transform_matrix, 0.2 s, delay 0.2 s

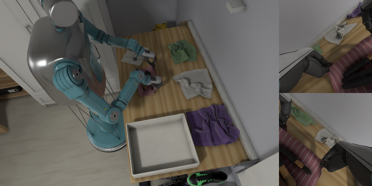R 467 -72 842, 7 8 -99, 100 -4 6, 0, tips 17 42 123, 17 54 124, 3 44 124. L 477 130 842, 6 -9 -99, -100 4 -6, 0, tips 13 -47 121, 23 -53 125, 4 -54 125. Base. Camera 328 -798 1915, 1 55 -84, 98 -18 -11
right matrix: 0.036 0.997 0.068 0.467 0.996 -0.041 0.081 -0.072 0.083 0.064 -0.994 0.842; gripper: 0.000; thumb: 0.017 0.042 0.123; index: 0.017 0.054 0.124; middle: 0.003 0.044 0.124
left matrix: -0.046 -0.997 0.056 0.477 -0.995 0.040 -0.089 0.130 0.086 -0.060 -0.994 0.842; gripper: 0.000; thumb: 0.013 -0.047 0.121; index: 0.023 -0.053 0.125; middle: 0.004 -0.054 0.125
base: 0.000 0.000 0.000

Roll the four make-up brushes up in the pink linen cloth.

right matrix: 0.038 0.995 0.096 0.451 0.996 -0.046 0.080 -0.071 0.084 0.092 -0.992 0.845; thumb: 0.019 0.068 0.110; index: 0.020 0.036 0.116; middle: 0.006 0.036 0.119
left matrix: -0.054 -0.994 0.091 0.461 -0.995 0.046 -0.092 0.130 0.087 -0.096 -0.992 0.846; thumb: 0.019 -0.070 0.109; index: 0.019 -0.033 0.115; middle: 0.005 -0.043 0.119
